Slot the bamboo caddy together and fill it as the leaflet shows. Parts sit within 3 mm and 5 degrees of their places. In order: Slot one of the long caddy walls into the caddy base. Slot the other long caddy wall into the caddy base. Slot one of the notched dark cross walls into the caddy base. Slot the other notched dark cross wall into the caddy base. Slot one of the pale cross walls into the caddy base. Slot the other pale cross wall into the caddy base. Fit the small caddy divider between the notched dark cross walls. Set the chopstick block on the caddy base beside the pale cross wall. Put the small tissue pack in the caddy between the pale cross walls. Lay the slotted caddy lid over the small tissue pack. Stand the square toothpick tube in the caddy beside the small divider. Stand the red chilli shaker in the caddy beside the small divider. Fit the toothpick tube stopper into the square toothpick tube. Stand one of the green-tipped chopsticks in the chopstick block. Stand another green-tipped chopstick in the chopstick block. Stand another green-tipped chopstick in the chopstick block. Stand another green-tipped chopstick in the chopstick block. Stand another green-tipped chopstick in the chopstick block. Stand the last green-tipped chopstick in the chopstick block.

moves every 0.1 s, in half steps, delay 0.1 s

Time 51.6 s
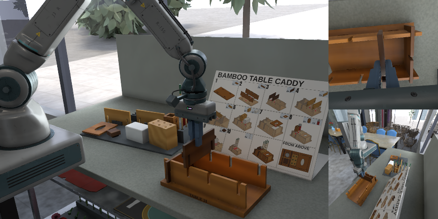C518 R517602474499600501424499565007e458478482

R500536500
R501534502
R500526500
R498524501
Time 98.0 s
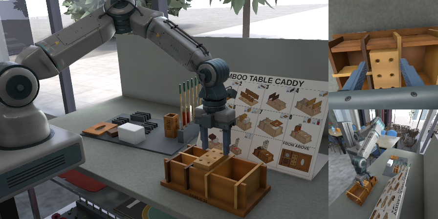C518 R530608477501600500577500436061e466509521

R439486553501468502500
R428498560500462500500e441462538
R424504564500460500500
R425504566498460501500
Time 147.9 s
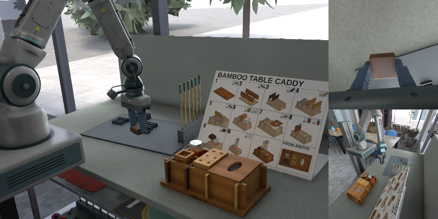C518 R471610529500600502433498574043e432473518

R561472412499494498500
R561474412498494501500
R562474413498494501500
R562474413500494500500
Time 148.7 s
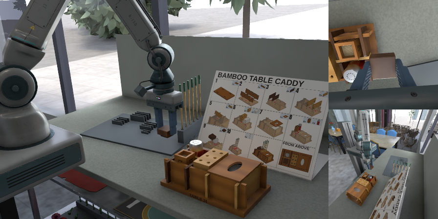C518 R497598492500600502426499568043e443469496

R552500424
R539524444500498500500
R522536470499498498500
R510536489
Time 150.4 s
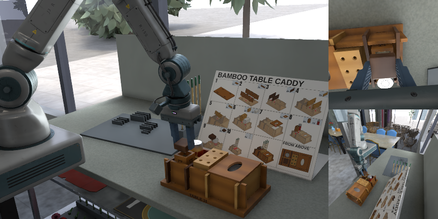C518 R508603477506599509424499565043e453474482

hold
R500510500
R500520500
R500524500502498499500
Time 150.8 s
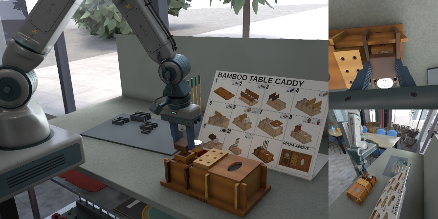C518 R508604477506599509424499565043e454474482

R500520500
R500518500500500500500
R500518500
R500526500
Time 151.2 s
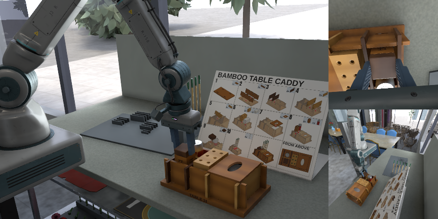C518 R508608477506599510424499565043e456476481

R500530500
R500528500
R497524499
R499514498
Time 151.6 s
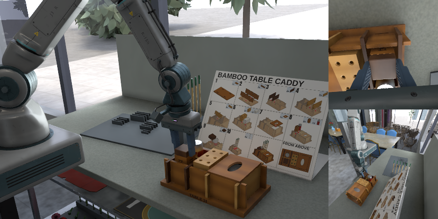C518 R508609477507599510424499565043e457477480

R499508498
R497506499
hold
hold
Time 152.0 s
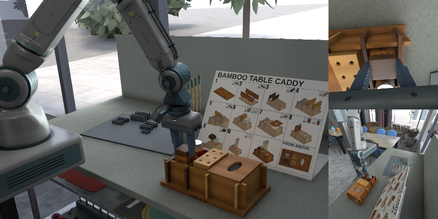C518 R508609477507599510424499565043e457477480

R499504498499500503511
R499502498
R500500500
hold
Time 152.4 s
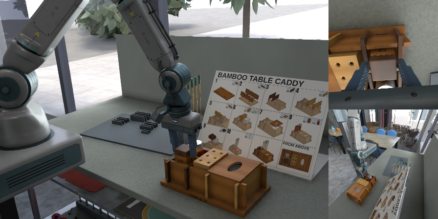C518 R508609477506599510424499565054e457477480

hold
hold
hold
hold
R500478500
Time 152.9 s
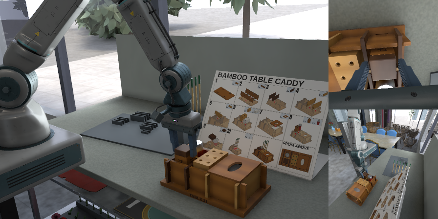C518 R508609477506599509424499565054e457477481

R500458504500500500497
R500444531
R500442558498496501496
R501446586497494502500
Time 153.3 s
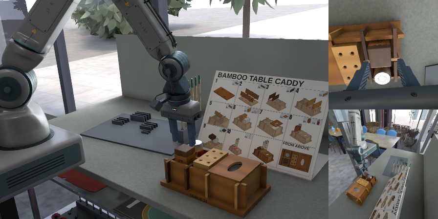C518 R508600481506599510424499565047e452473483

R501452598497496502495
R501456602497496502500
R502456604498494504495
R502456604498494504500e471498553
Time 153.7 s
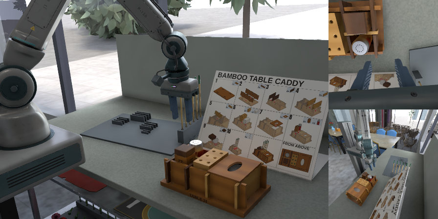C518 R508590502504600507421499561037e444470494

R500456605497496502496e474502550
R500456605497494502500
R502456604498494504495
R501456602498494504500
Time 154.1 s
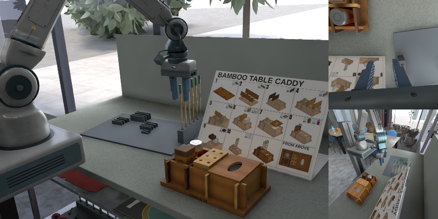C518 R508580524502600505419499558028e438470504

R501458602497496502497
R500460596497496502500
R501470583498496504500
R501494556499496503500
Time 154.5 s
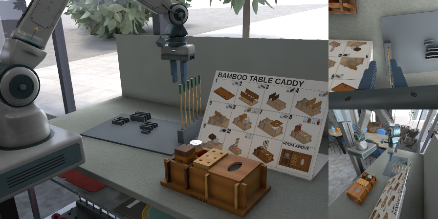C518 R508571545499600502417498555025e436472512

R501518529
R501518509
hold
hold
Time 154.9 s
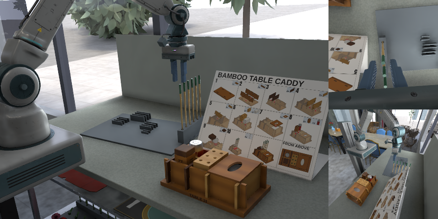C518 R509573551498600502416498554025e438475516

hold
R500512504499502498500
R501524506
R500532504
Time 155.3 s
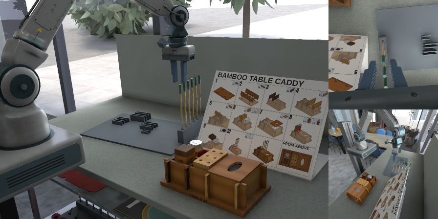C518 R509574551499600501417499555025e438476516

R503532501
R499530498
R500526500
R500516500499500498500
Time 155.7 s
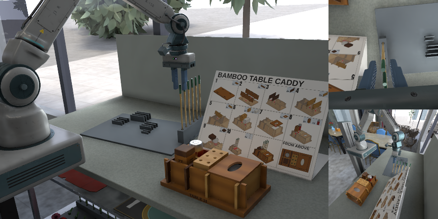C518 R509581551499600501417499555025e440478518

hold
R500498500500500500500
R500498500500500500475
hold
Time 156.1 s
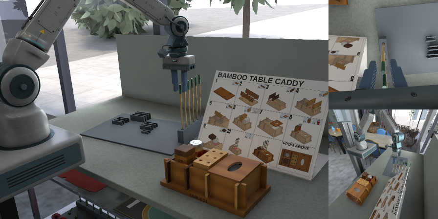C518 R509582551499600501417499555020e440479519

hold
hold
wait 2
R500482500
R500462500
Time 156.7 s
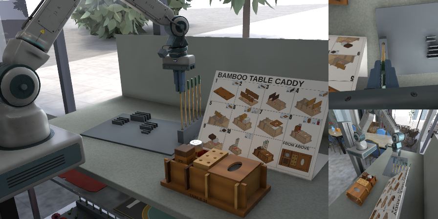C518 R509582551500600501417499555006e440479519

R500448500
R500446500
R501442495
R503438482
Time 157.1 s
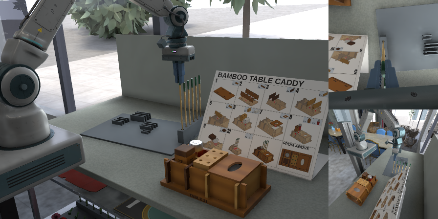C518 R509573552500600501417499555006e438475516

R507436454501502502500
R513440425501504502500
R517446408500504500500
R517452401500504500500e487476459
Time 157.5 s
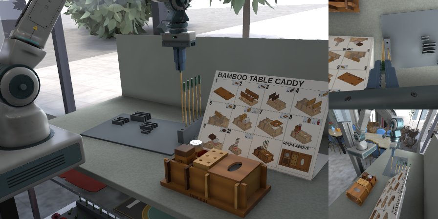C518 R510560542499600501417499556006e435470509

R516460399500504500500
R516468395498504501500
R518478391498506501500
R518488391500506500500
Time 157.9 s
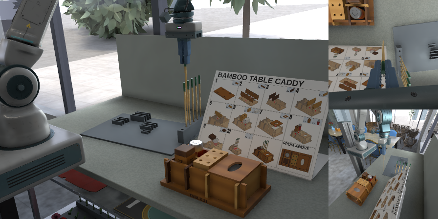C518 R514551521500600501419499559006e433465500

R517498389500504500500
R517502389500504500500
R518508391500504500500
R518510391500504500500
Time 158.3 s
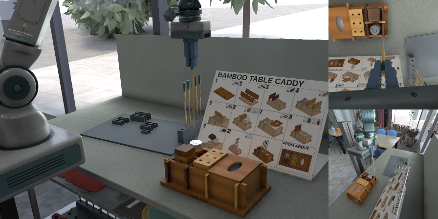C518 R518549497500600502421499561006e434464493

R518512391500504500500
R518512391500504500500
R516512399499504498500
R514514415499504498500
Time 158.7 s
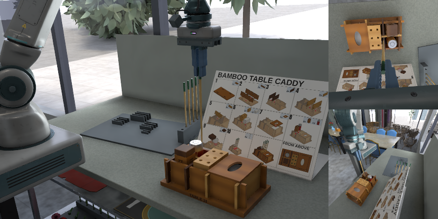C518 R522552474499600502423498564006e440465486

R509522445
R504530476
R501522495
hold
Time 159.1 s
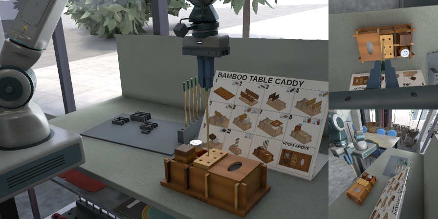C518 R524557461500600502424499565006e444468482

hold
hold
R498510504500500500507
R496518505498500501500
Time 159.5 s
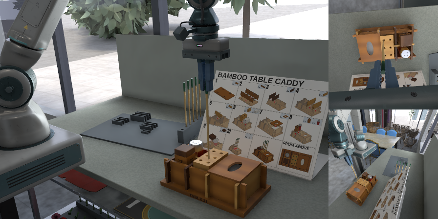C518 R524558461500600502424499565006e444468482

R498522504
R501526502
R500538500
R500548500
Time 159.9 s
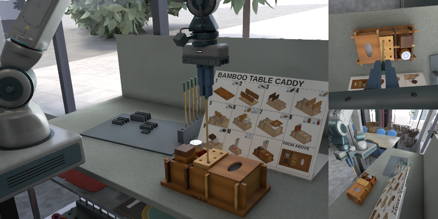C518 R524562462500600501424499565007e446469483

R500546500
R500538500e514512508
R500520500e507506508
hold
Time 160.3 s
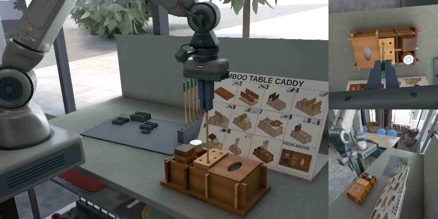C518 R524571462500600501424499565007e449471483

R498500501
hold
R500500500500500500509
R500506500
R500512500500500500509
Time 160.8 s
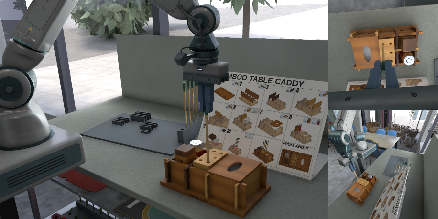C518 R524572462500600501424499565007e450472484

R500510500500500500509
R500502500500500500509
R500498500500500500509
R500500500500500500512
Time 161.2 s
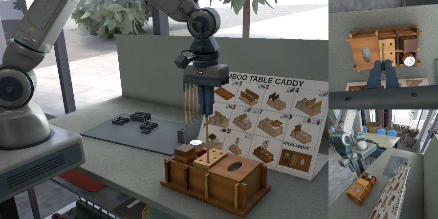C518 R523574462500600501424499565007e450472484

R500500500
hold
hold
R500478500
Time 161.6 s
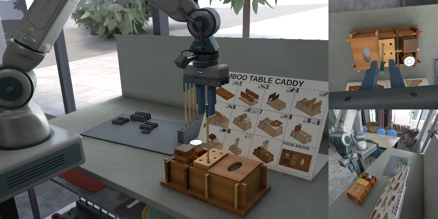C518 R523574462500600501424499565019e450472484

R500456500
R498440504
R498438515
R496458551500498500500
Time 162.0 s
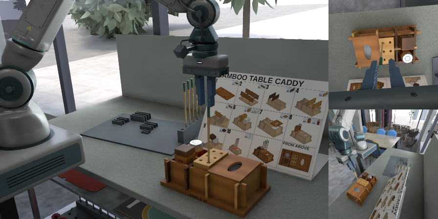C518 R523566462500600501424499565019e447470484

R492484587500496500500
R489502609500494500500
R488508615
R488508615500496500500
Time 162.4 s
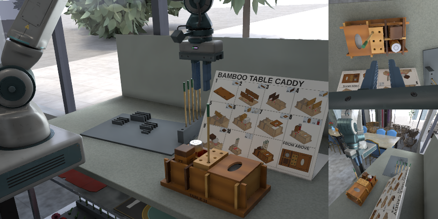C518 R522561478500600501422499563019e442467488

R488508612500496500503
R488508612501496502500
R489510614501496502500
R489510614500496500500
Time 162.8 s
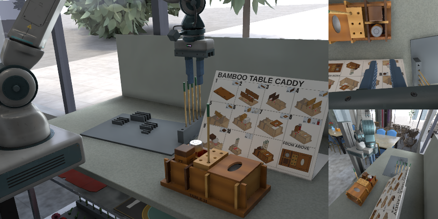C518 R519563502499600501421499561022e439468497

R487510613500496500500e495516550
R488508612500496500500
R489508614500496500500
R489508614501496502500
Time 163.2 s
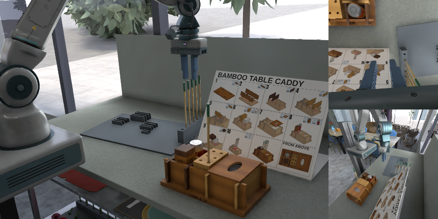C518 R516565526499600500419499559022e439471507

R488510612501496502500
R489512602500496500500
R489514591502496499500
R493522558
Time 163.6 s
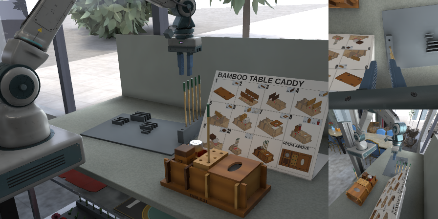C518 R514567550498600500417498556022e440477517

R498528524
R501520506
R500508500
R498500501500498500500
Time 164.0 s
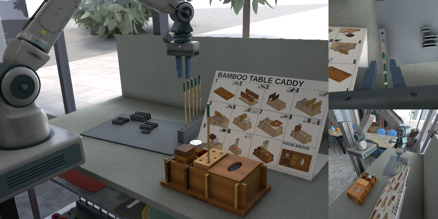C518 R513572558498600501417498556022e441480521

hold
R500502500
R499514498
R498526497
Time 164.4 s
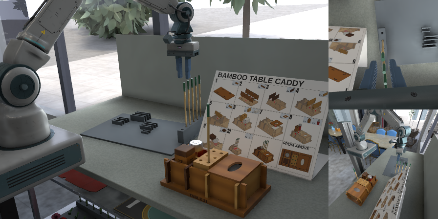C518 R513572558498600501416498555022e441480521

R498534497499500498500
R499534498
R500532500
R500528500
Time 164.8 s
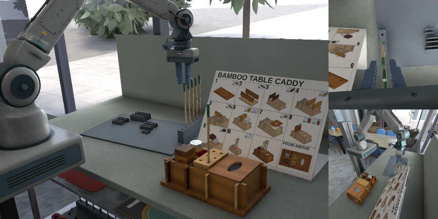C518 R513578558499600500416499555022e442482522

R500518500
hold
hold
R500498500500500500478
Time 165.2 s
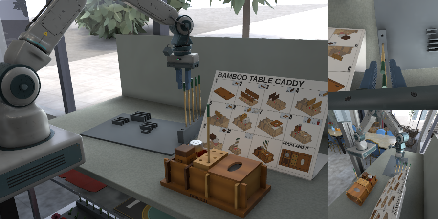C518 R513582558499600500416499555022e443483523

hold
hold
hold
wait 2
R500482500
